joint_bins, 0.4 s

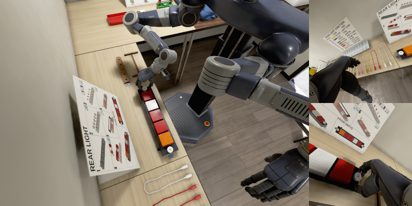R joints 43 70 -109 126 28 -101 111, 388 -155 51, 1 0 -100, 89 -46 0, 32, tips 16 25 124, 25 73 126, 7 71 125, -10 40 66, -21 39 59. L joints -5 110 74 101 -75 -106 -93, 402 439 298, 0 0 -100, -100 0 0, 96, tips 15 12 123, 21 -106 124, 4 -106 125, -13 -107 122, -28 -104 102. Torso joints 541. Base. Camera 693 272 792, -33 -36 -87, -79 61 4

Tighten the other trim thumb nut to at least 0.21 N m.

113 130 140 108 136 133 122 79 128 128 128 128 128 128 128 128 128 128 128 128 128 128 128 129 127 129 127 129 129 129 255 128 128 128 128 128 128 128 128 128 128 128 128 128 128 128 128 128 128 128
